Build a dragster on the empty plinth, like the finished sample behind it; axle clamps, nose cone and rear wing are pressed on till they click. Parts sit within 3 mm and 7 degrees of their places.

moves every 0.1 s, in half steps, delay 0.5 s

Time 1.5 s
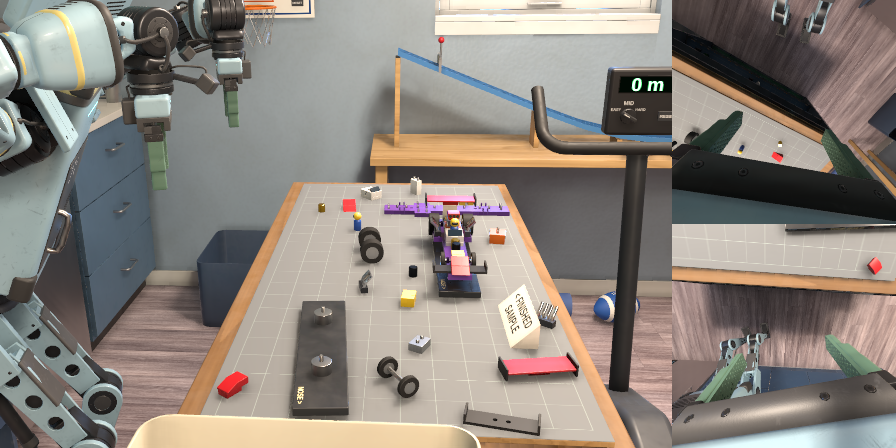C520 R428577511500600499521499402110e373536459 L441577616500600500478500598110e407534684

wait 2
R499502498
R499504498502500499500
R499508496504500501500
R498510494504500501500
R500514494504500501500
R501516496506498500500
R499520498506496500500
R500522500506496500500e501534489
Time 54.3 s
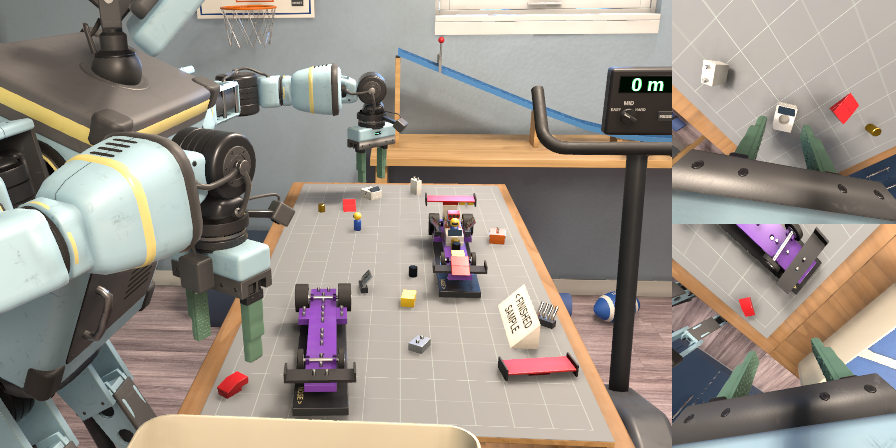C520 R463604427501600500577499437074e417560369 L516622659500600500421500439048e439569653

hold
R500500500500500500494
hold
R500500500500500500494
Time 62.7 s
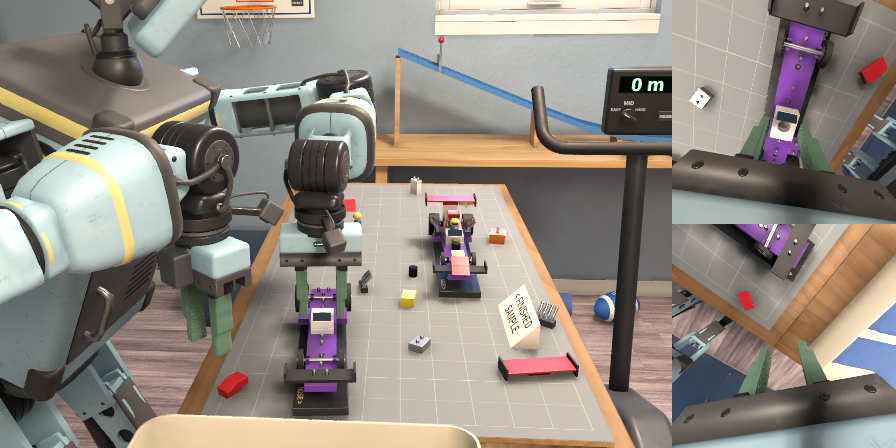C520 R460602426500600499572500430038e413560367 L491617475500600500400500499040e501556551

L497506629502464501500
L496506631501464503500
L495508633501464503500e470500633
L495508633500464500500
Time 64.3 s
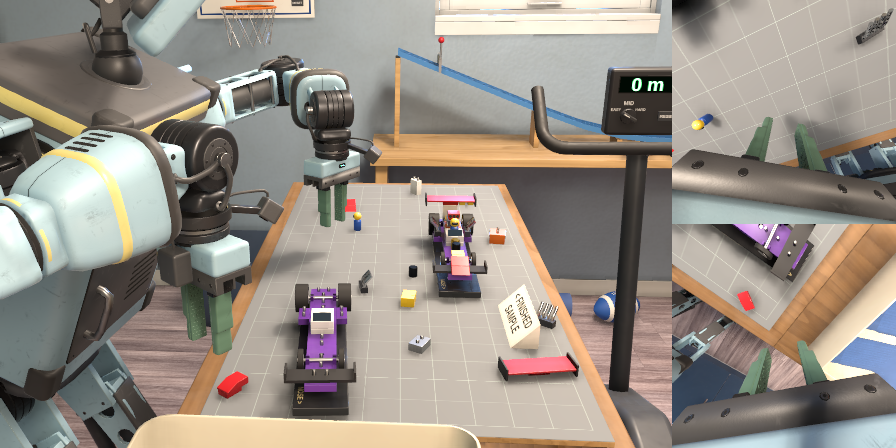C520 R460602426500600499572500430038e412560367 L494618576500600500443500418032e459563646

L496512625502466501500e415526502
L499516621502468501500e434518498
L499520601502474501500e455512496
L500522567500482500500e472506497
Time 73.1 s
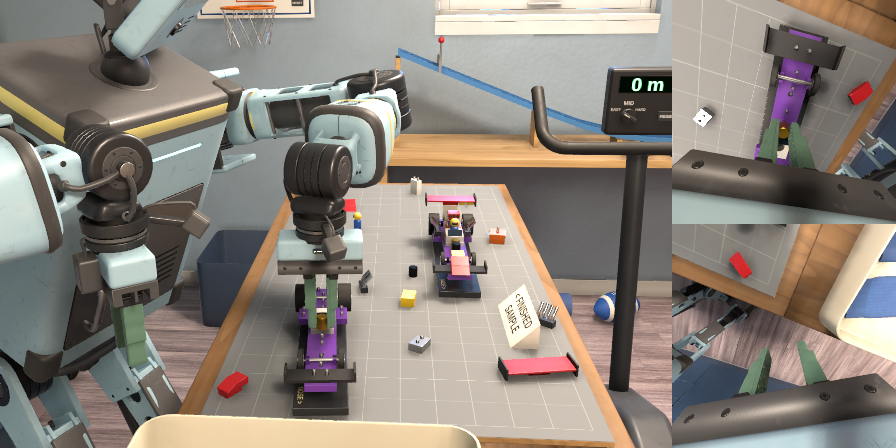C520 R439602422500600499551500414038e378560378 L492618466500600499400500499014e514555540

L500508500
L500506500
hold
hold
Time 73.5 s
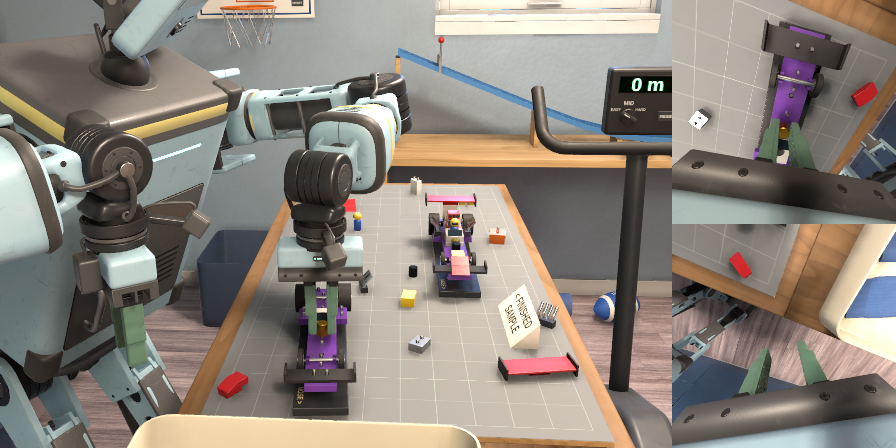C520 R439602422500600499551500414038e378560378 L492621466500600499400500499014e514556540

L500502500500500500510
hold
hold
hold
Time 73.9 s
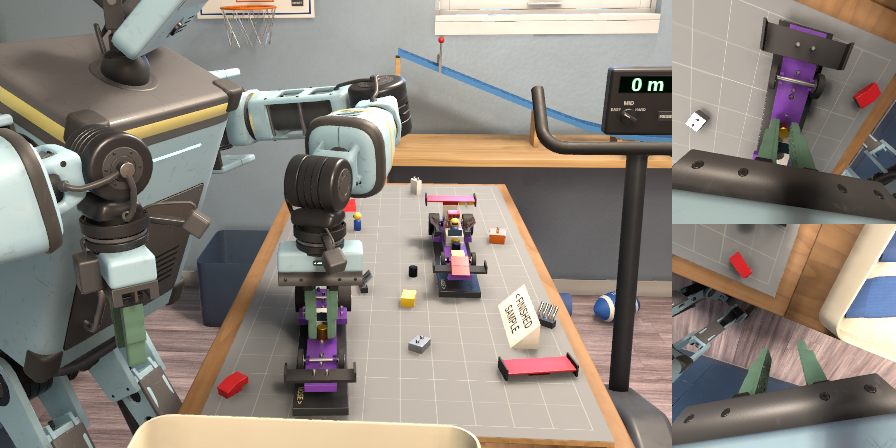C520 R439602422500600499551500414038e378560378 L492622466500600499400500499014e514557540

L500496500
L500476502
L502458504500498500525
L507456516500492500500
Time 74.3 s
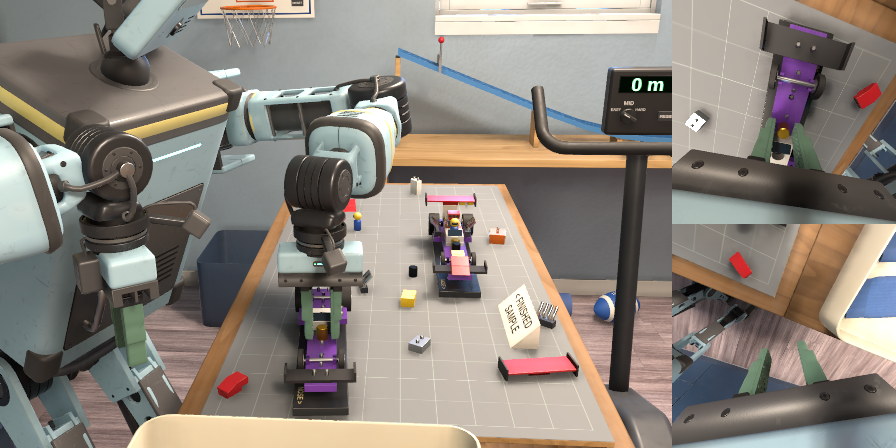C520 R439602422500600499551500414038e378560378 L492622466500600499400500499024e514557540

L516468537500482500500
L531478566500468500500
L542488592500454500500e523480595
L549494611502446500500
L550494617502442500500
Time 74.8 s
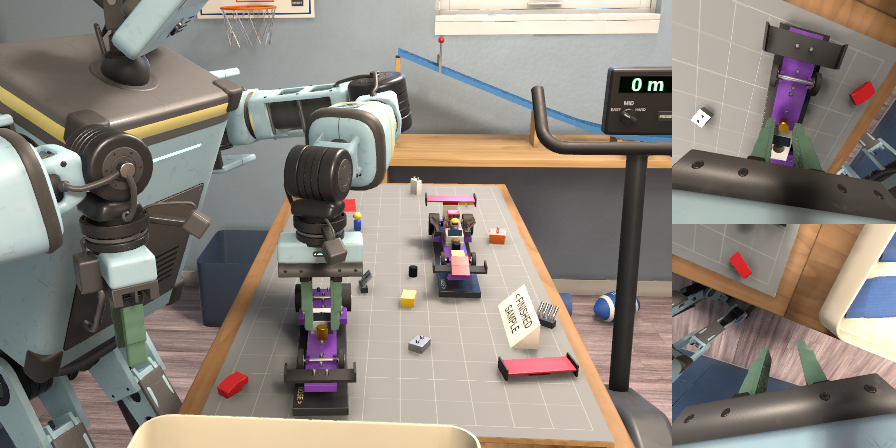C520 R439602422500600499551500414038e378560378 L492616467500600499400500497034e515554542

L550494617500442502500
L552492617500440500500
L552494619502440500500e486500623
L552494617502442500500e476500621
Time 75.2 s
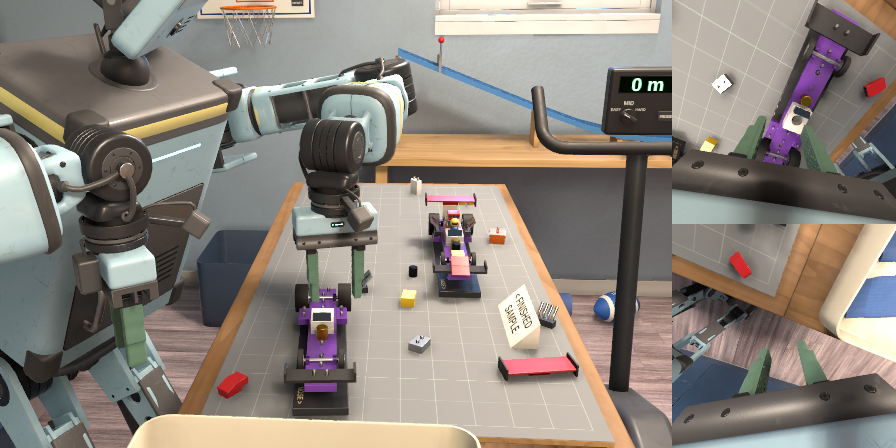C520 R439602422500600500551500414038e378560378 L498612479500600499403500476049e518551554

L552492617502442500500e468508619
L552492617502442500500e462516614
L552494617500442500500e451520606
L552494617500442500500e447520598
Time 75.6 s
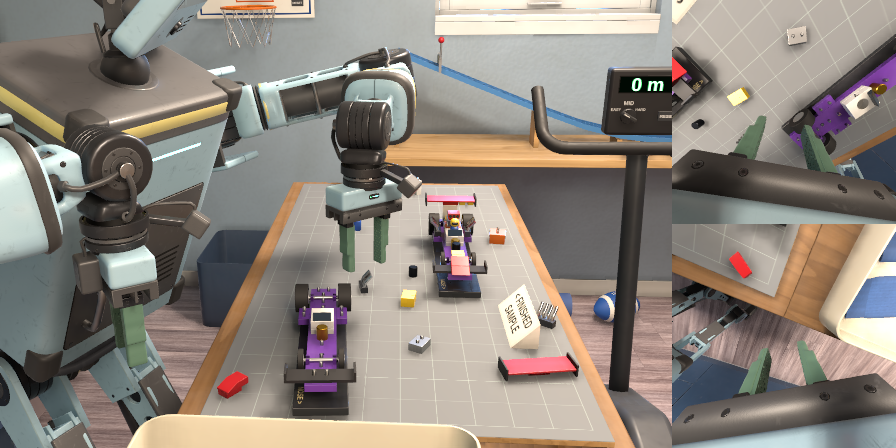C520 R439602422500600500551500414038e378560378 L509611505501600499422500437049e520550582

L552492617502442500500
L552494617502442500500
L554494617500442500500
L554494617502442500500
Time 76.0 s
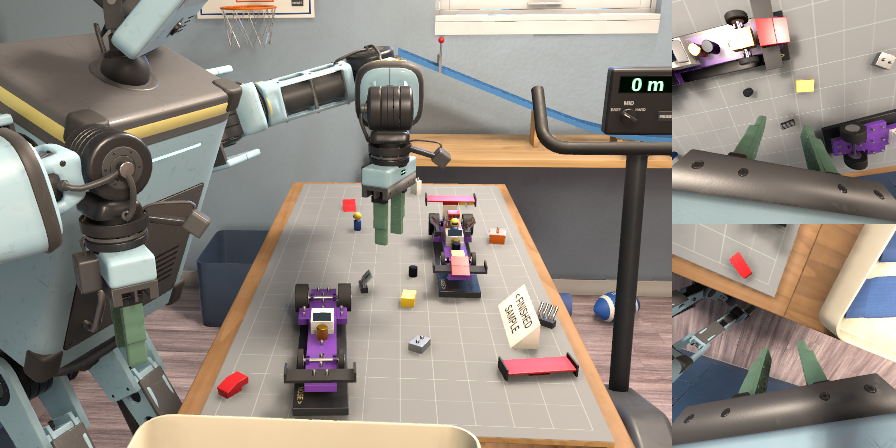C520 R439602422500600499551500414038e378560378 L520609530501600499457500410049e513552607

L554496617502442500500
L552496615500442500500
L552498617500440500500
L552502617502442500500
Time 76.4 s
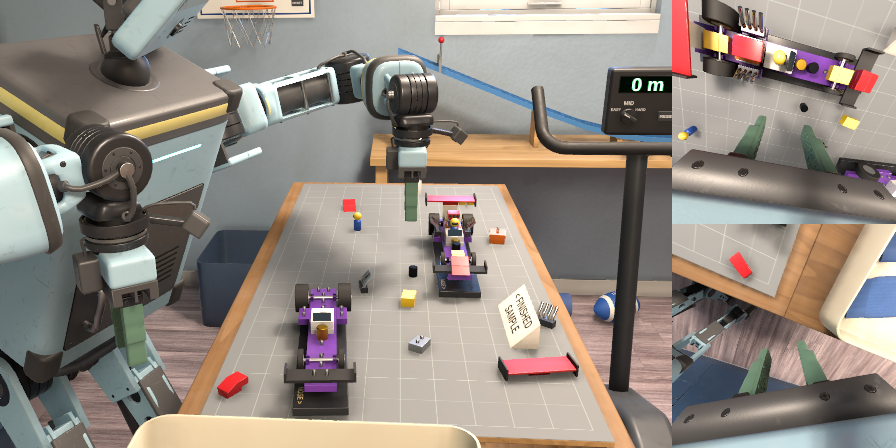C520 R439602422500600500551500414038e378560378 L531608556501600499499499400049e501558627

L553510611502444500500
L551520605502446500500
L551532605502448498500
L551540607502446498500
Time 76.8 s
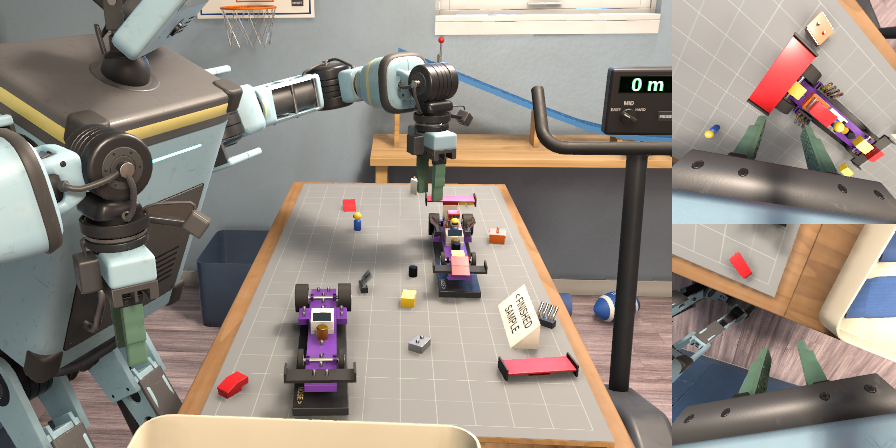C520 R439602422500600499551500414038e378560378 L543607581500600499542499409049e491563638

L551542611500444500500
L551542609500446500500e519496489
L551540605502448498500e529492481
L547536594502452498500e537490472
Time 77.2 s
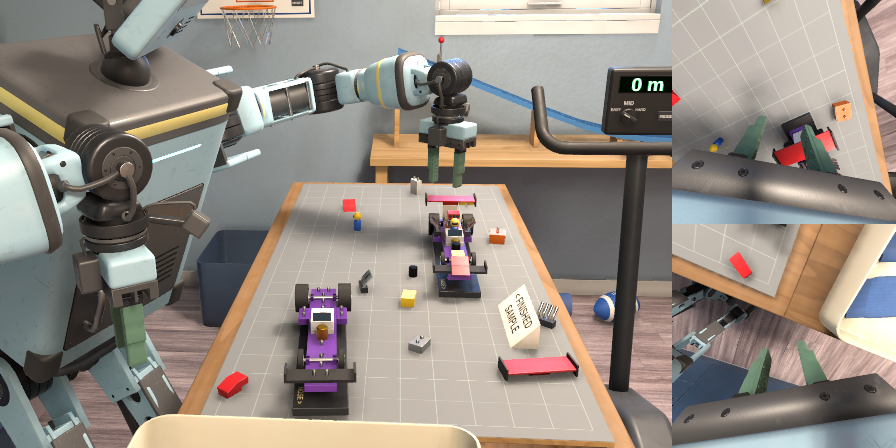C520 R439602422500600499551500414038e378560378 L553609605499600500576500435049e486566641

L535534570502466498500
L524528541502480498500
L513518517502490498500
hold
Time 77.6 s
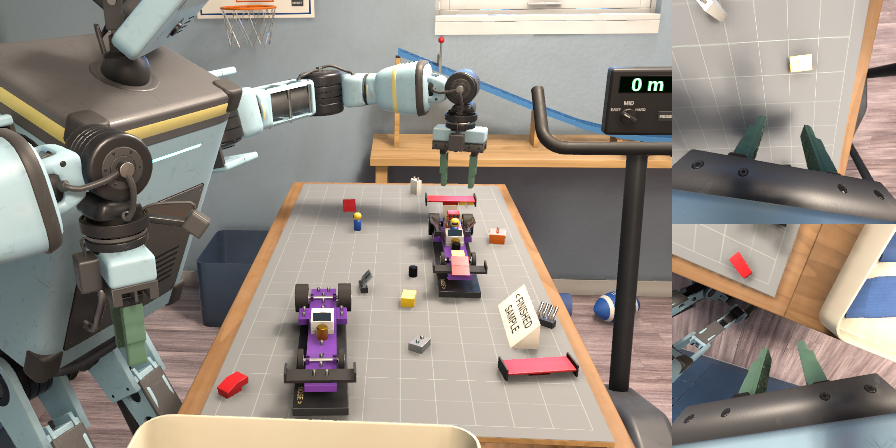C520 R439602422500600499551500414038e378560378 L563618629499600499596501471049e488566640

L502500498
hold
hold
L500506496
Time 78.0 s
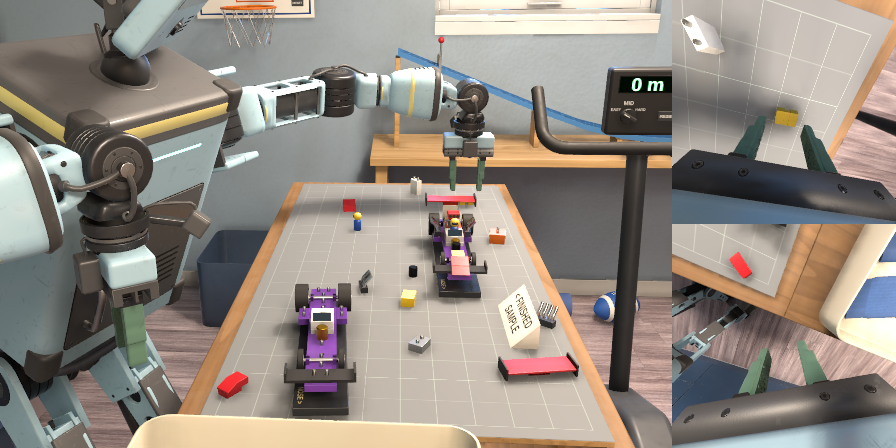C520 R439602422500600499551500414038e378560378 L571625645499600500600501497049e494565635

L498512496
L498518496
L498518498
L500516500
L500512500
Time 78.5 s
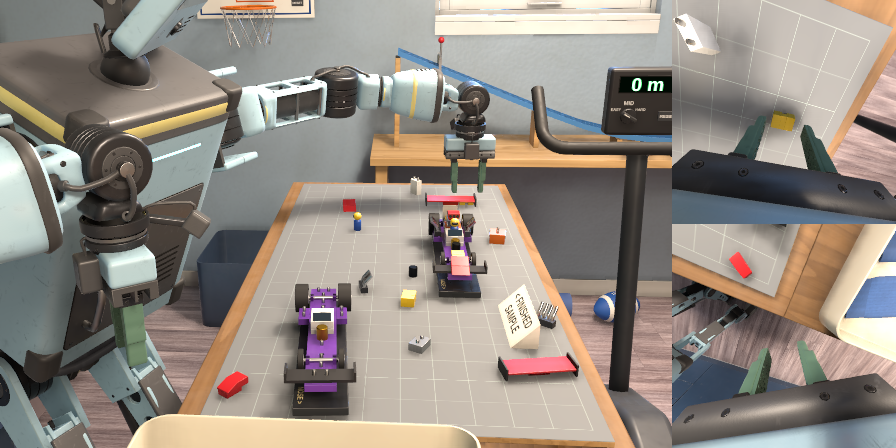C520 R439602422500600499551500414038e378560378 L571626646500600500600500499049e495566634

L500508500
hold
hold
L500500500500500500460
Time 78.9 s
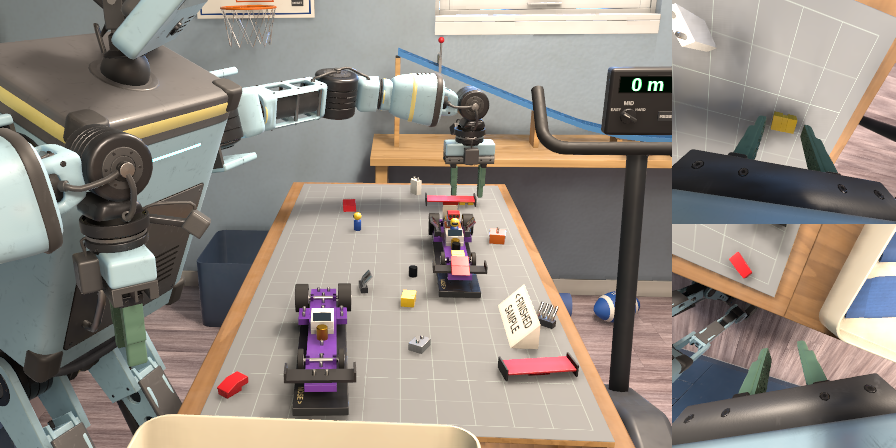C520 R439602422500600499551500414038e378560378 L571629645500600501600500499049e495566635

L500500500500500500460
L500500500500500500460
hold
hold
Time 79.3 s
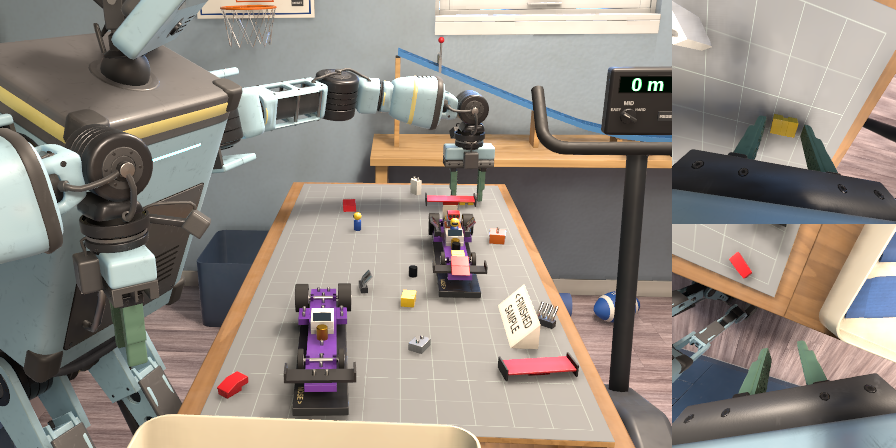C520 R439602422500600499551500414038e378560378 L571631645500600501600500499049e495567634

hold
L498480498500502500500
L494462490500504500500
L483456469498508500500
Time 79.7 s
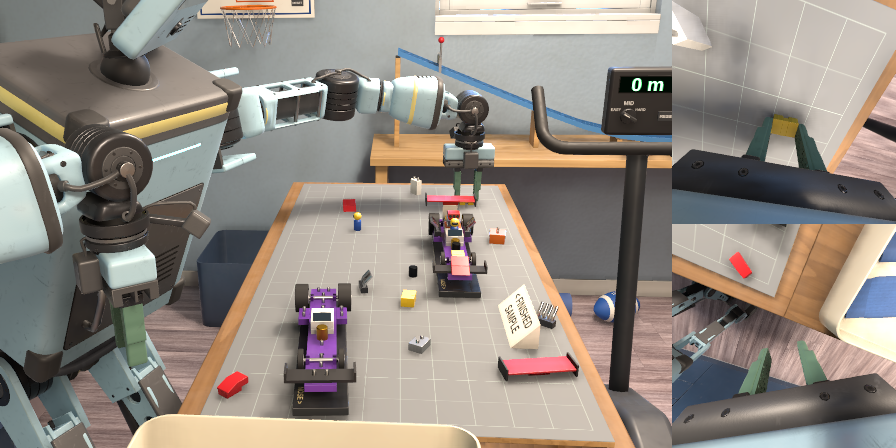C520 R439602422500600499551500414038e378560378 L571631645500600501600500499031e495567634

L471460446500516500500
L458458422500524500500
L447454403500530500500
L441452395498532502500
L441452393498532502500
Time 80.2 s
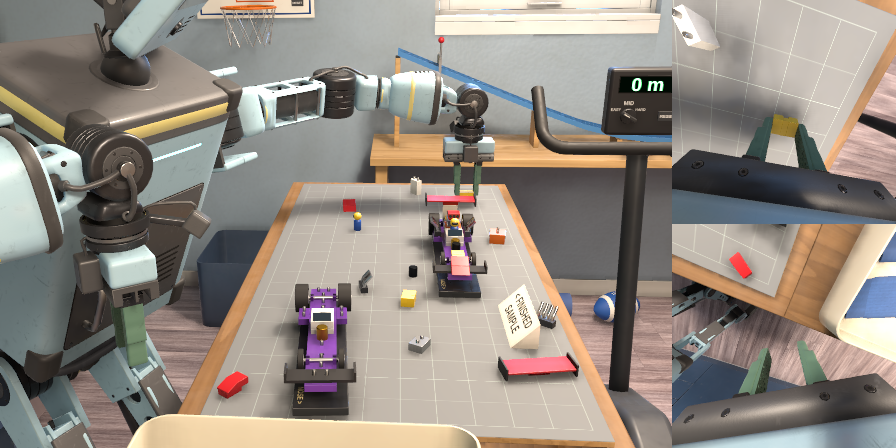C520 R439602422500600499551500414038e378560378 L570626643500600500600500497031e494566635

L441454393500532502500
L441458393500532502500
L443466395498532502500
L445476397498530502500
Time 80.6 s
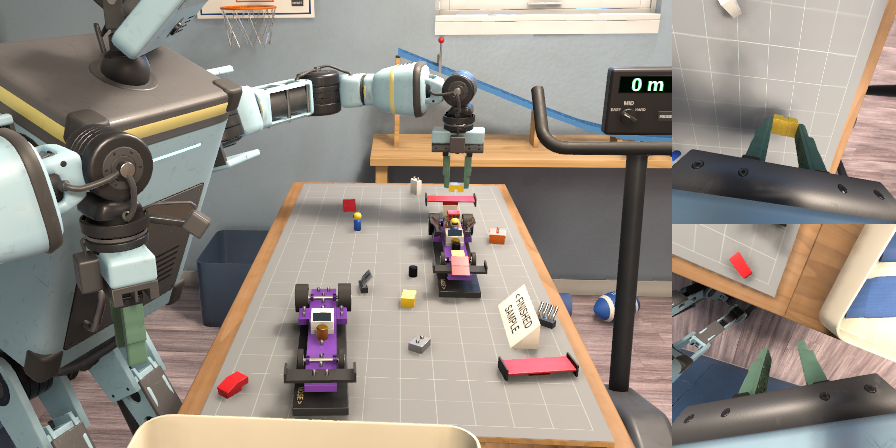C520 R439602422500600499551500414038e378560378 L560617626501600501598499478031e486567642

L441488393500532502500
L439500389500534502500e531484479
Re498496498 L438506385498534502500e535476472
L438510385498534502500e544474464
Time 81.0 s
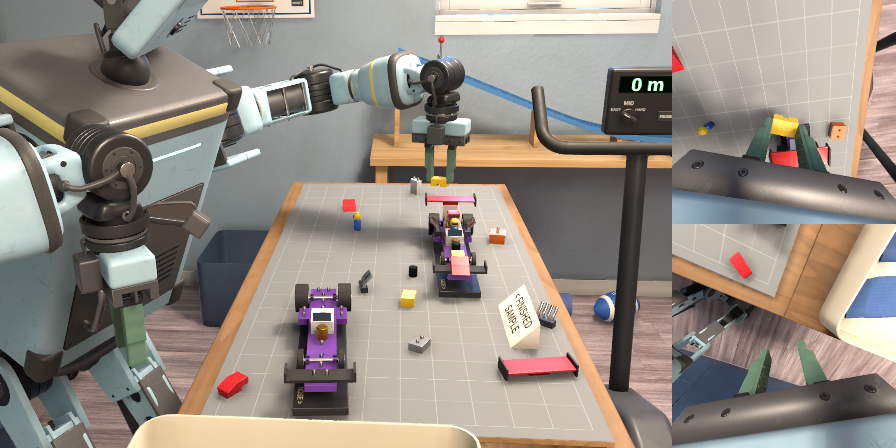C520 R439602422500600499551500414038e378560378 L548607603501600501590499456031e483566643

L436512385500534502500e550474454
L437512387500534502500e555472441
L438510385498534502500e557468431
L438512385498534502500e560466421
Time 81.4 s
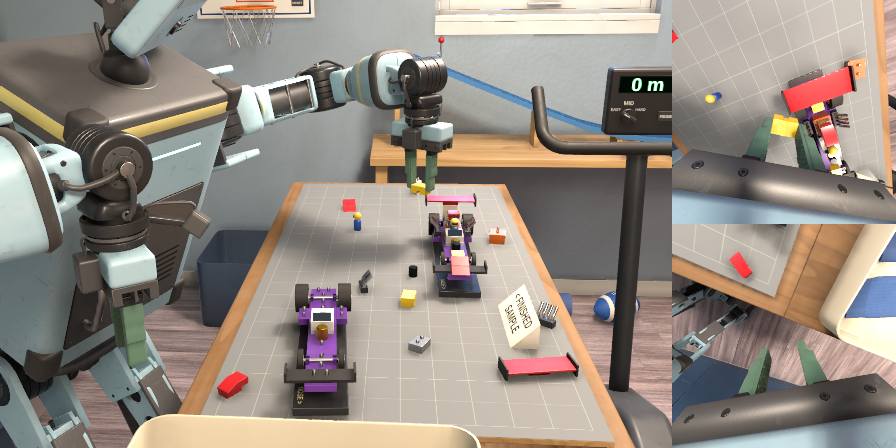C520 R439602422500600499551500414038e378560378 L536605580501600501577500436031e488564640

L438510385500536502500e563468405
L438510385500536500500e559468391
L438510385498534500500e552472384
L440510385498534502500e544478378
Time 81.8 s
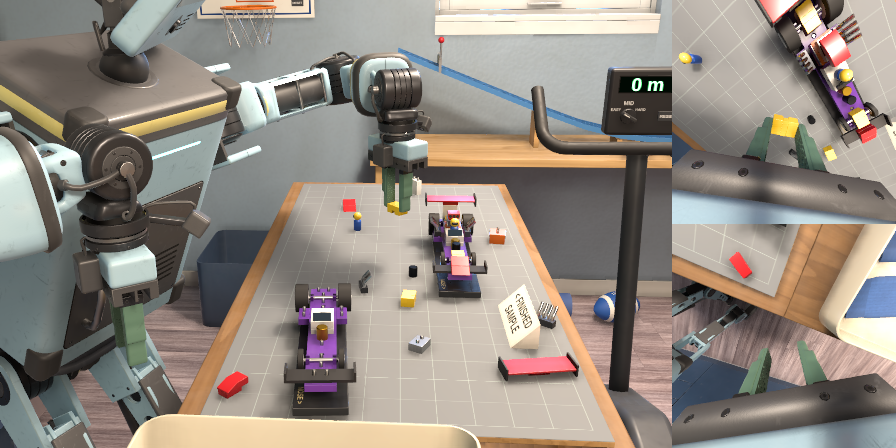C520 R439602422500600499551500414038e378560378 L523607555501600501558500419031e498558631

L440512385500534502500e538486370
L441512389500532500500e524490369
L449514403498528500500e512496382
L458520422498524502500e505502406
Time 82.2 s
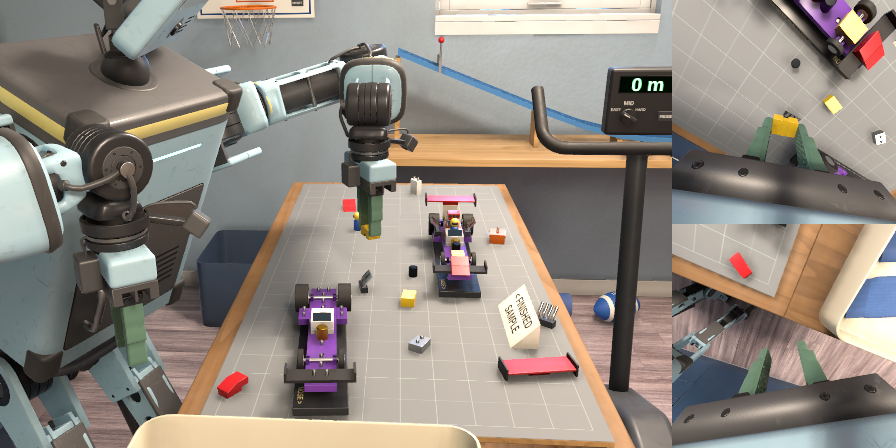C520 R439602422500600499551500414038e378560378 L509609531501600501535500406031e511551611

L474528451498516502500e503510442
L487534477e503518470
L496524492500502500500
hold
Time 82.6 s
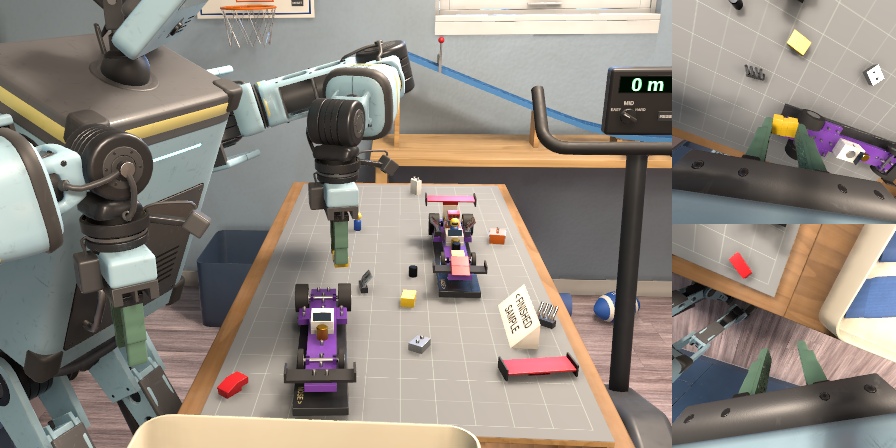C520 R439602422500600499551500414038e378560378 L496612507501600501511500401031e519547583

L500500500
hold
hold
L500502500
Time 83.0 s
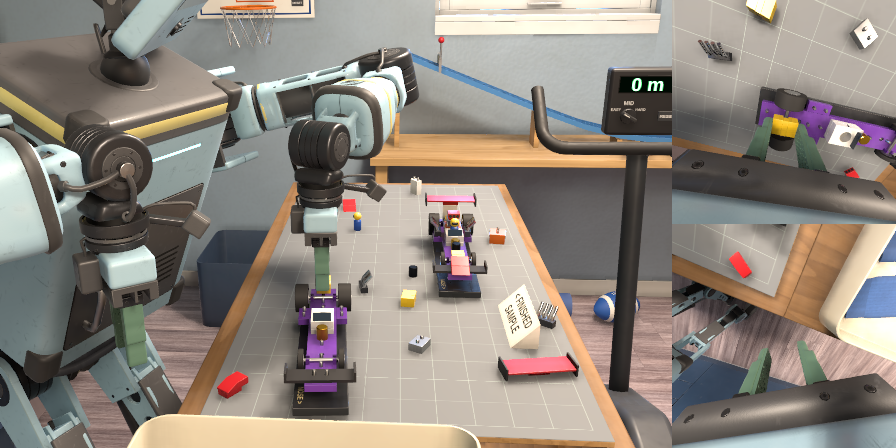C520 R439602422500600499551500414038e378560378 L491618498500600500501500400031e520549568

L498506500
L498510498
L500510500
L502510500
L500508500
L500508500
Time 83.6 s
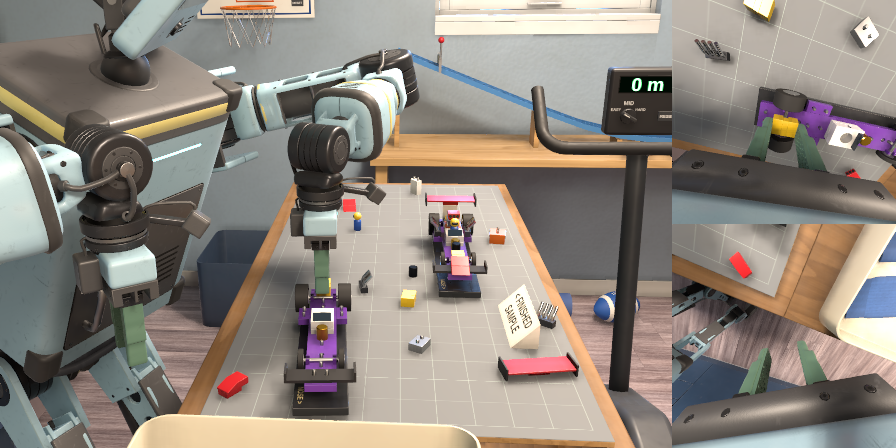C520 R439602422500600499551500414038e378560378 L491618497500600500501500400031e520550567

L500506500
hold
hold
L500508500
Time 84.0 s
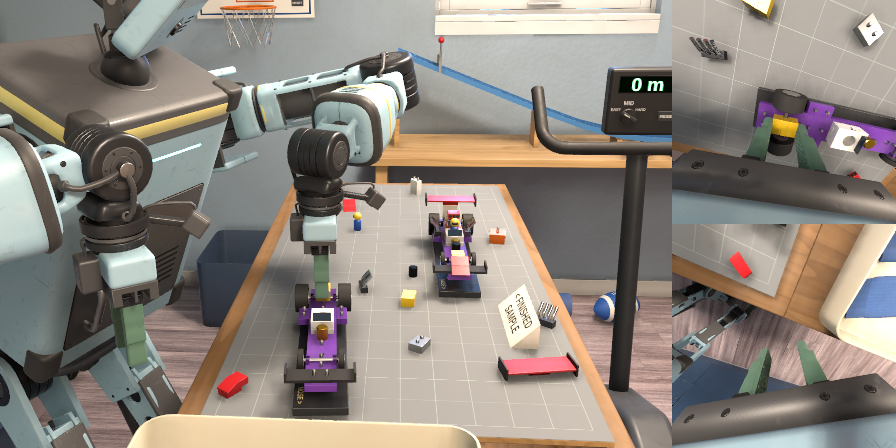C520 R439602422500600499551500414038e378560378 L491620497501600500501500400031e520551567

L500514500
L500520500500500500500
L500526500
L500530500
L500532500
hold
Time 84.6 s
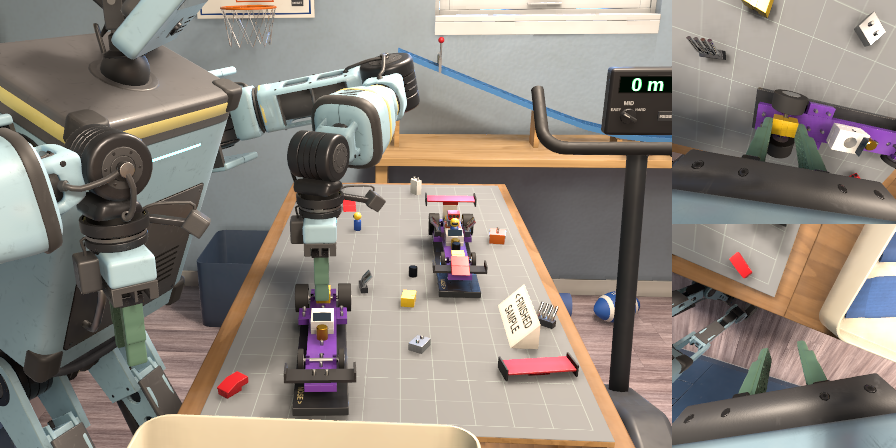C520 R439602422500600499551500414038e378560378 L491621497501600500501500400031e520551567

hold
L500520500
L500510500
L500504500
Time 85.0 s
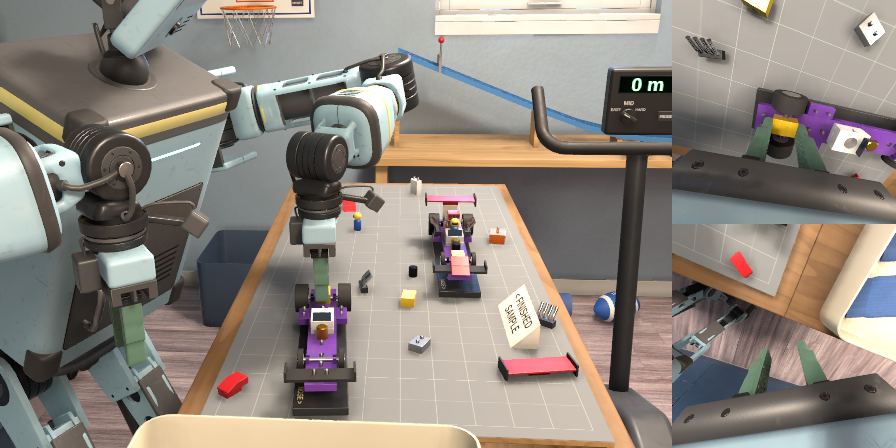C520 R438602422500600499551500414038e378560378 L491621497501600499501499400032e520552567

L500498500
L500494500
L500490500
hold
hold
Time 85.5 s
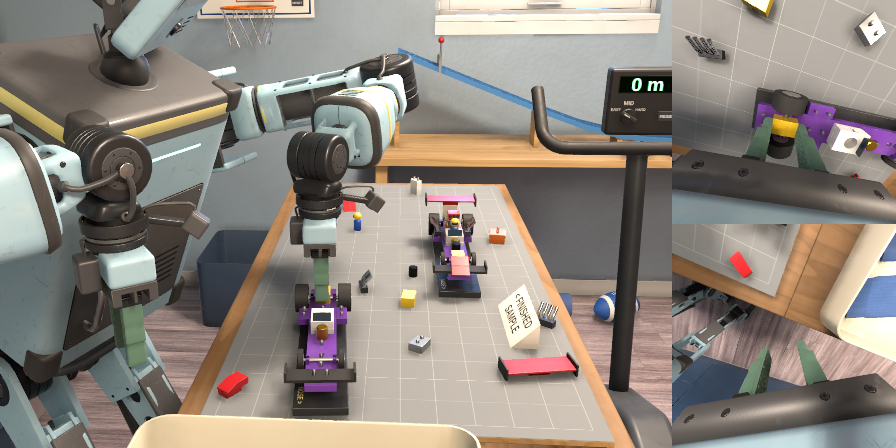C520 R439603422500600499551500414038e378560378 L491621497501600500501500400031e520552567

hold
L500502500
L500506500496500500510
L500506502
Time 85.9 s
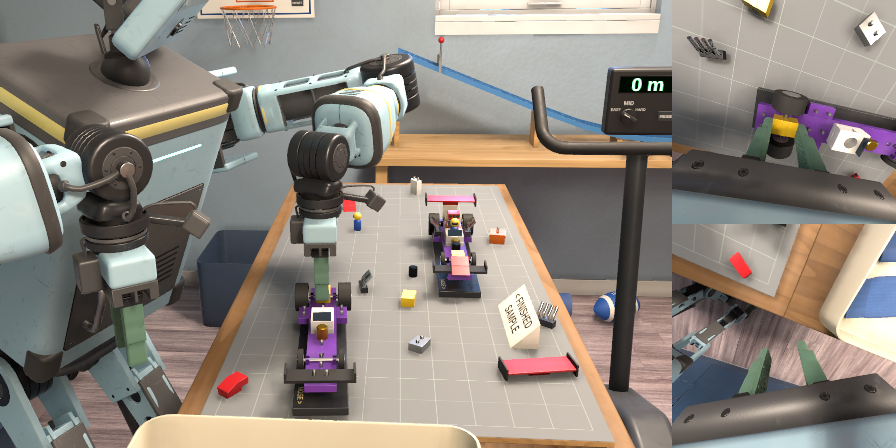C520 R439602422500600499551500414038e378560377 L491621497501600501501501400031e520552567

hold
hold
L500498500
L500482502500498500500
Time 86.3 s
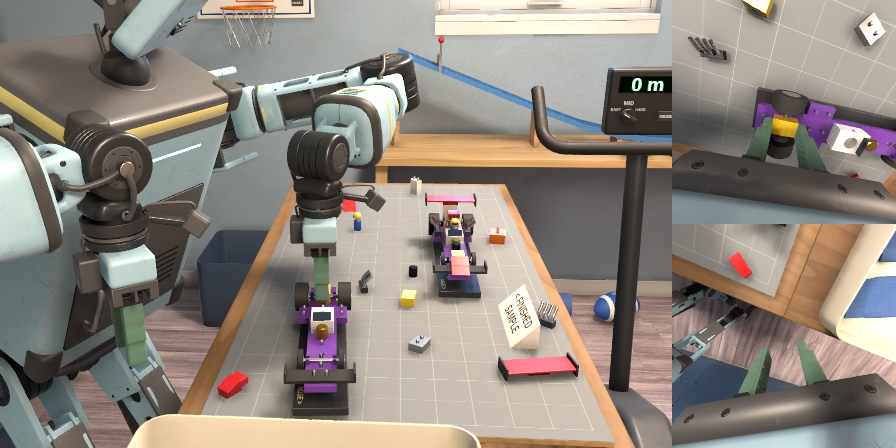C520 R439602422500600499551500414038e378560378 L491621497501600500501500400031e520551567

L504464510500496500488
L511462531500490500500
L517472557500480500500
L526486587502470502500e493492600
L535496610502462502500e484500623
